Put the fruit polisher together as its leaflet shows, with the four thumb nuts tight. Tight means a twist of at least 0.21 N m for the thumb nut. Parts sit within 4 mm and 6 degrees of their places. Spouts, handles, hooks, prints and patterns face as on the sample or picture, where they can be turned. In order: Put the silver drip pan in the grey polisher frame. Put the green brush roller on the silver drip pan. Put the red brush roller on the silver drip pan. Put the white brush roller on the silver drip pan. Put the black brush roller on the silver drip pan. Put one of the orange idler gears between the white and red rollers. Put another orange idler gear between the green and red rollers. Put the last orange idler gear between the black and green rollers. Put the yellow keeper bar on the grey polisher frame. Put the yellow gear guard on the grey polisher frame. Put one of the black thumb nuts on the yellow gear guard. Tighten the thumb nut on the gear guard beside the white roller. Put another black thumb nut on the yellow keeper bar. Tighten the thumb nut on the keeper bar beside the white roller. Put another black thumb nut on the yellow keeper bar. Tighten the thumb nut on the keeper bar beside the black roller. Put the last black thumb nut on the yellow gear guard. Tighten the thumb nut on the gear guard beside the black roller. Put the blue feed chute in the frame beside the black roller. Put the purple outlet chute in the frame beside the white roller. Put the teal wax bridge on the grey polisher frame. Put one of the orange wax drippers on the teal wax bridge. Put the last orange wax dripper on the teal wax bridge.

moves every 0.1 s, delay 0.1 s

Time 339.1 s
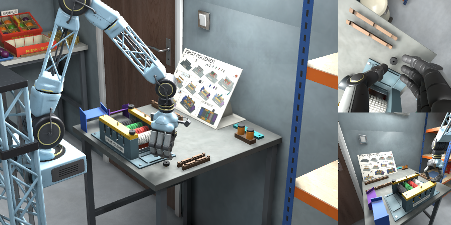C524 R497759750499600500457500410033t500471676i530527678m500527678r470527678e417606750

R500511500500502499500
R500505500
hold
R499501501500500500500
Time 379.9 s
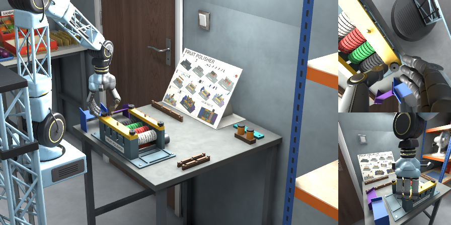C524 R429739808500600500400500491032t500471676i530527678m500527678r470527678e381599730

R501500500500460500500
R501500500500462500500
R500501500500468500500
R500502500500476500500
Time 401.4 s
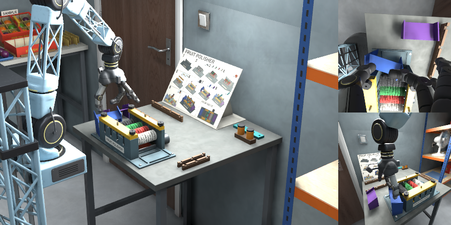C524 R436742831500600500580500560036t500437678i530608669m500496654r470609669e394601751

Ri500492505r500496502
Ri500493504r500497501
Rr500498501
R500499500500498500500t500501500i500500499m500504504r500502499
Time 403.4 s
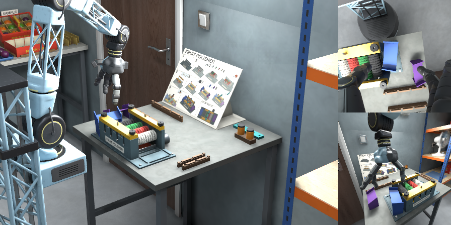C524 R433729830487599489455504589124t500426676i530625657m500573678r470624657e395601750

R490506496496467503500
R492508497497472502500
R495508498497476502500
R496508499497475501500
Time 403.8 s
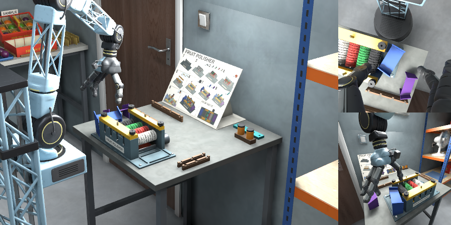C524 R429730828491597479420505560124t500426676i530625657m500573678r470624657e396602753

R497509500496471501500
R497509500496466500500
R497511500495464500500
R497512499495465499500
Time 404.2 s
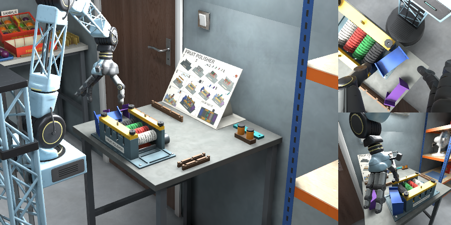C524 R428734827500596472403506522124t500426676i530625657m500573678r470624657e398603756

R498511499496469499500
R499508500498476499500
R499506500498483499500
R499505500499489499500
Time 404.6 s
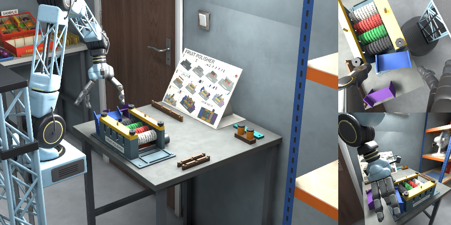C524 R428738827514594470403507478124t500426676i530625657m500573678r470624657e398603759

R499503500500493500500
R500501499500497500500
R500500499500499500500
hold
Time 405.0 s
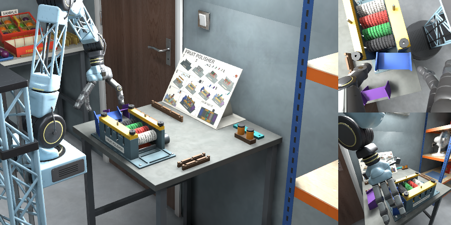C524 R428739827518594470406507467124t500426676i530625657m500573678r470625657e398603759

hold
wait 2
R501504498
R503510497
R504516495
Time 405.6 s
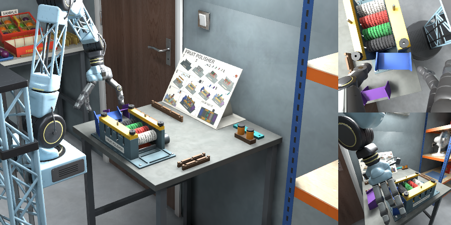C524 R428740827518594470406507466124t500426676i530625657m500573678r470625657e398603759

R504519494500499500500
R503516494
R503512496
R502507498
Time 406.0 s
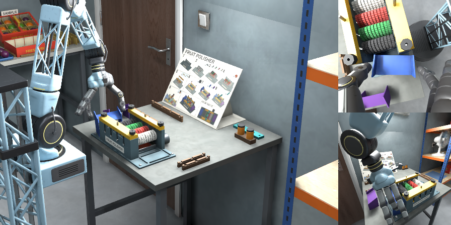C524 R429747825518594470406507466124t500426676i530625657m500573678r470624657e400604762

R501505499
hold
hold
hold
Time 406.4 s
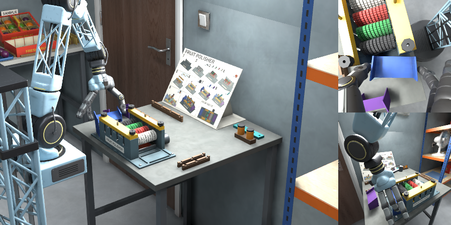C524 R430749824518594470406507466124t500426676i530625657m500573678r470625657e401605763

Rt500504500m500497500
Rt500505500m500495500
hold
Rm500495500
Rm500495500
Rt500502500m500495500
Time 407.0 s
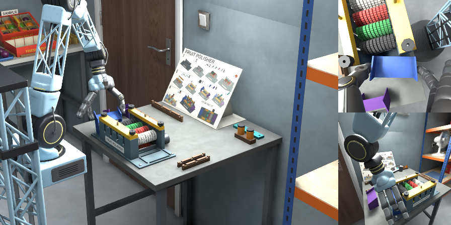C524 R430749824518594471406507466115t500430676i530625657m500568678r470625657e401605763

Rt500503500m500495500
Rt500504500m500495500
Rt500501500
Rt500506501i500497503m500489501r500495504
Rt500511501i500493506m500481500r500493506
Rt500512501i500492507m500481500r500493506
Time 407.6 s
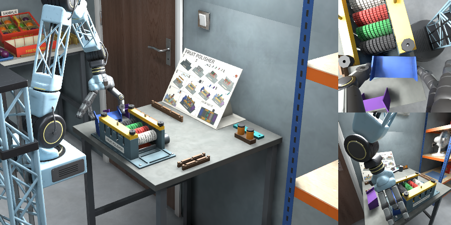C524 R430749824518594471406507466108t500431676i530624657m500563678r470624658e401605763

R500496499t500514500i500492506m500479499r500492506
R500490499t500514500i500492506r500492506
R500478500i500492506r500492506
R500465501i500492505r500492505
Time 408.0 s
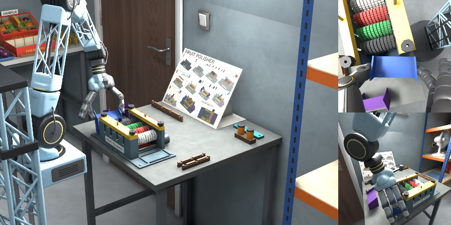C524 R430748824518594470406507466106t500432676i530614666m500562678r470614665e400604761

R500454500i500493505r500492505
R500446500r500492505
R500447500499499500500i500496502r500492505
R500456500499498500500i500501499r500494503
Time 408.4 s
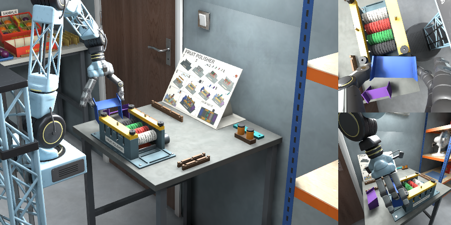C524 R430730824518594471406508466106t500432676i530607671m500562678r470605672e393601752

R502476502499495501500
R504499505499493502500i500498501
R506521508498491502500r500497501
R508537511498489502500
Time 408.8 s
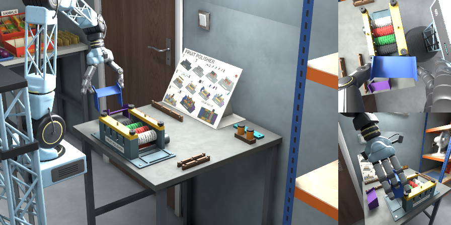C524 R430719825519594471409506460106t500433676i530606671m500562678r470598675e389600747

R508544512498488502500i500497502r500497501
R507544511499489502500
R505536508500491502500
R504525505
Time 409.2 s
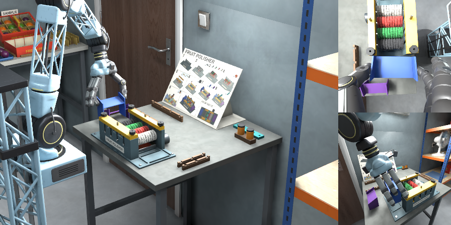C524 R433736830520594471416502446106t500432676i530602674m500562678r470595676e398603758

R502516502i500501499
R501509500
R500505500500500500500
Ri500498501
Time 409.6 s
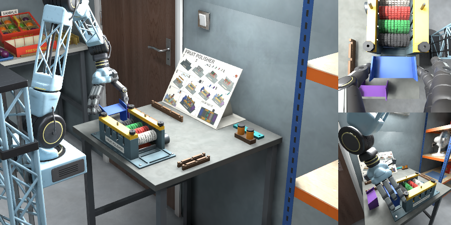C524 R434744831521594473418501442106t500432676i530602674m500562678r470595676e402605763

R500500500
hold
hold
hold
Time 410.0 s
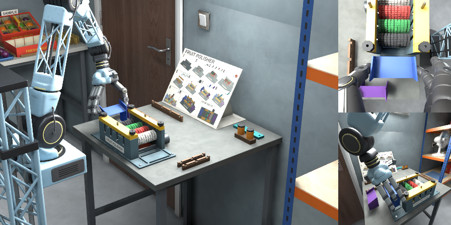C524 R434744831521594473418501442106t500432676i530600674m500562678r470595676e403605763

R502504498
R504508496499500499500
R503512496
R501511498499501500500
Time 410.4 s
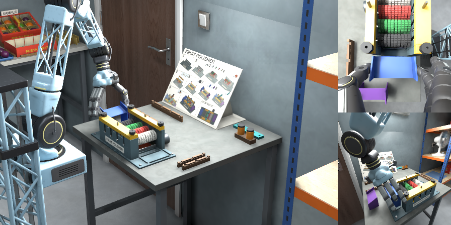C524 R435746830521594472418501442106t500432676i530600675m500562678r470595676e403605764

R500509499
R501506500500500500500
R500503500
hold
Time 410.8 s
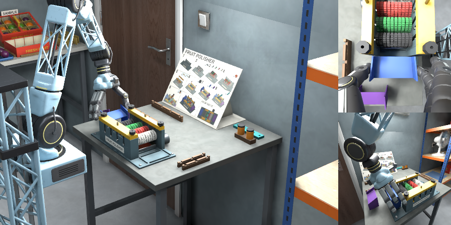C524 R436750830521593471418501443106t500432676i530600675m500562678r470595676e405607767

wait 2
Rt500507501m500490500
Rt500499500m500500501
Rm500501500
hold
Rt500499500m500501500
hold
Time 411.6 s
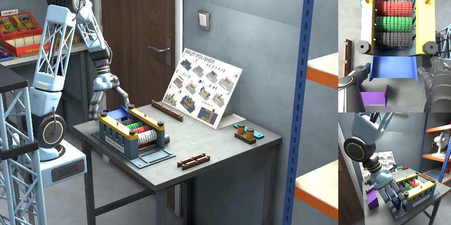C524 R435750830521594471418501443110t500430675i530600675m500564678r470595676e405607767

Rt500496501m500504500
Rt500496501m500503500
Rt500496501i500506497m500504500r500507497
Rt500496500i500514491m500506500r500518490
R499496501t500496500i500518488m500506500r500520488
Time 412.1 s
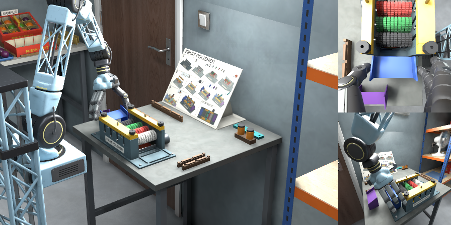C524 R435750830521594471418501443118t500426676i530601674m500567678r470596676e405607767

R498490503i500516488r500518488
R496482506i500511491r500513490
R495476508t500501500m500501500r500509493
R495473508i500505496r500506495
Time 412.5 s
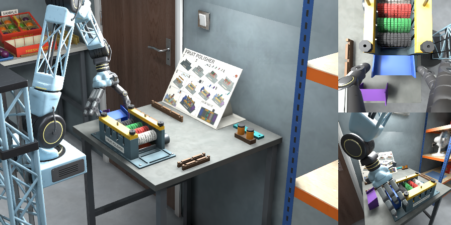C524 R435746831521594471418501443128t500422676i530619662m500573678r470618662e404606765

R496474508500500501500t500503500i500503497
R498483515501499501500i500505496
R500498527502499502500i500505496
R501512541502499502500
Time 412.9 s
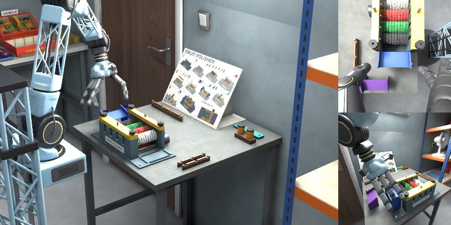C524 R433736835520594472418501442126t500424676i530619662m500573678r470624657e401604762

R501522551502498502500
R501525552502498502500
R502523546503498501500
R502518536503499501500
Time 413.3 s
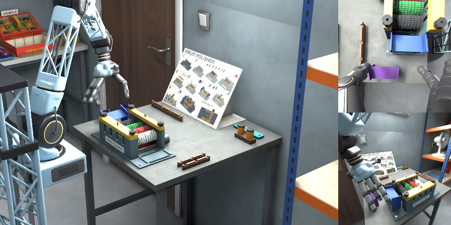C524 R433743854518595475419499441125t500424676i530625657m500573678r470624657e410611777

R501512525
R500507516502499501500
R500504509
R501502504
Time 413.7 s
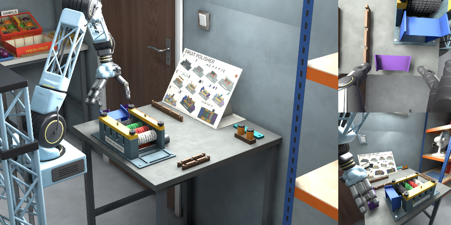C524 R433749866517596477420499440125t500424676i530625657m500573678r470624657e415617786

hold
hold
hold
hold
hold
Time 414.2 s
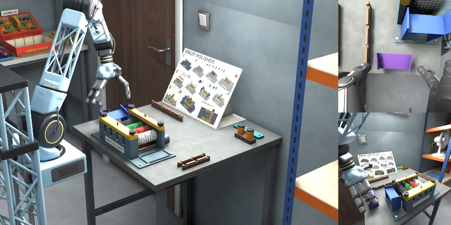C524 R433749867517596478420500439125t500424676i530625657m500573678r470624657e415618787

R500505499m500499500
R501511498t500504500i500497502m500493501r500498502
R503518496t500500499i500499500m500499500r500501500
R503521495t500500499i500501499
R503518495m500503499
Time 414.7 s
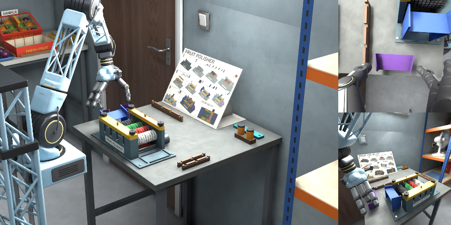C524 R434753866517596478420500440120t500426676i530622659m500569679r470624658e416619788

R502513497
R501508498
R501505499
R501502499
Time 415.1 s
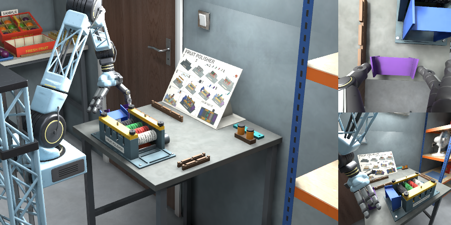C524 R435759865517596478420500439124t500425676i530625657m500572678r470624658e418620790

hold
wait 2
Rt500505500m500496500
Rt500507500m500494500
hold
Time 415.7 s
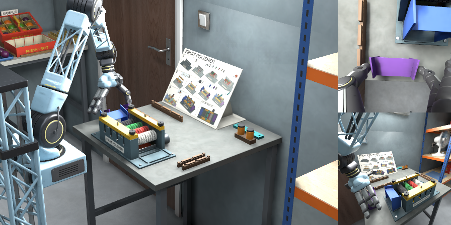C524 R435760865517596478420500439122t500426676i530625657m500572678r470624658e418621790

Rt500503500m500494500
Rm500494500
Rt500502500m500494500
Rt500501500m500499500
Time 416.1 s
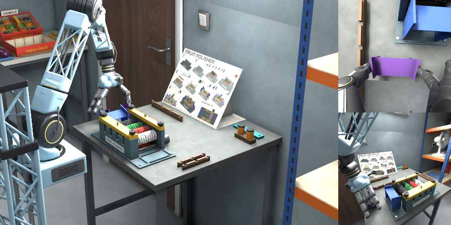C524 R435760865517596478420500439110t500431676i530625657m500565678r470624658e418621790

Rt500503501i500498502m500493501r500500499
Rt500508502i500493506m500485501r500497503
Rt500512501i500493506m500479500r500493506
R500496500i500492506m500481500r500492506
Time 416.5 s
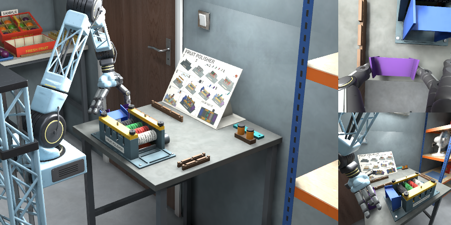C524 R435760865517596478420500439107t500431676i530621660m500562678r470620661e418620790

R500490500t500515500i500492506m500480499r500491507
R500480500500505500500i500492506r500493505
R500469500500514500500i500492505r500493505
R503465499500520500500t500513501i500492505m500479500r500496503
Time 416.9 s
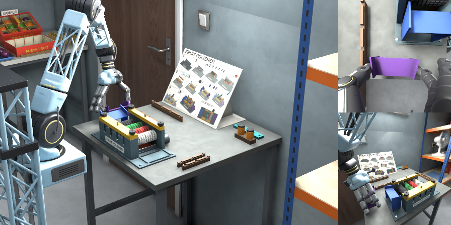C524 R435755864516596477418500443106t500433676i530612667m500562678r470611668e417619789

R508469496500520500500i500492505r500497502
R513478493499518500500i500492505r500499500
R516485491499517500500i500492505
R521489487500521500500
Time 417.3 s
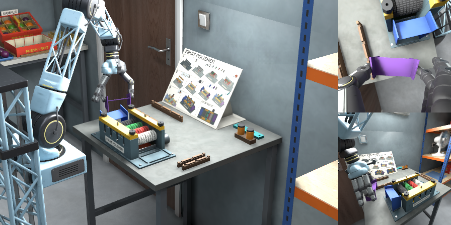C524 R438743862509596474405500468106t500432676i530602673m500562678r470605672e416616784

R532489481500527500500
R542487475500532500500
R550487470500536500500
R553487467500538500500
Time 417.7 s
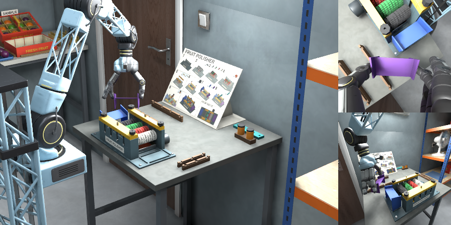C524 R452739855498596473400500507106t500432676i530598676m500562678r470602674e419615780

R553488465500538500500
R550488464500538500500
R545488462500538499500
R539488459499538499500
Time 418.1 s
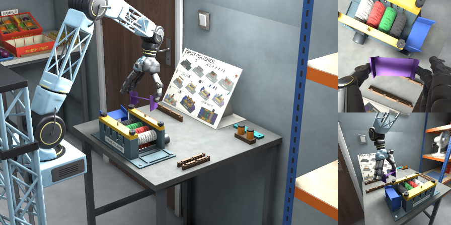C524 R473734841484596478418499558106t500432676i530598676m500562678r470602674e424614773

R533488456499538500500
R527487453500537500500
R522487449500537500500
R516488447500538499500
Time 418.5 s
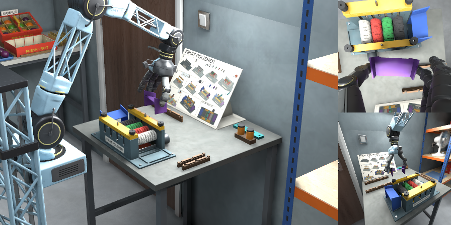C524 R486729823475596489459500591106t500432676i530598676m500562678r470602674e425612764

R511488445499538500500
R505487442500538500500
R499487439500538500500
R495487437500538500500
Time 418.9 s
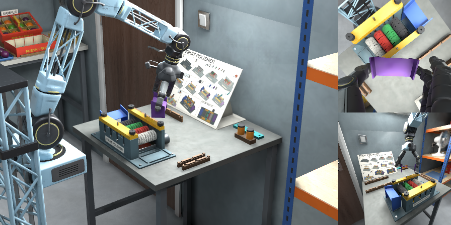C524 R490724801473596504513499599106t500432676i530598676m500562678r470602674e418607752

R494487437499537500500
R494489440499536500500
R494490445499533500500
R495494457500527500500
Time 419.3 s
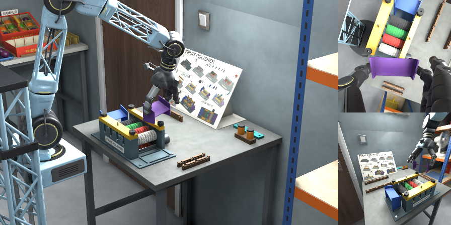C524 R488720776479596517561499579106t500432676i530598676m500562678r470602674e404601740

R497501471500520500500
R498512482499512500500
R498523489
R500536494499501500500
